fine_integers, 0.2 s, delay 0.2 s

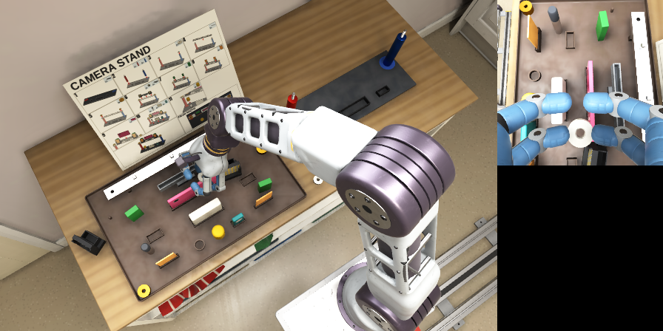R 737 217 166, 0 44 -90, 100 0 0, 10, tips 19 -15 128, 18 11 127, -18 18 129, -18 -19 129. Camera 418 272 1097, 29 -19 -94, -54 -84 0
73709,21662,16619,-19634,-19701,-4627,965,1852,-1469,12826,1842,1096,12697,-1842,1838,12922,-1842,-1865,12921

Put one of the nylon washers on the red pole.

76397,8951,18571,-19727,-19621,-4644,946,1852,-1456,12821,1842,1080,12694,-1842,1122,12637,-1842,-1147,12635
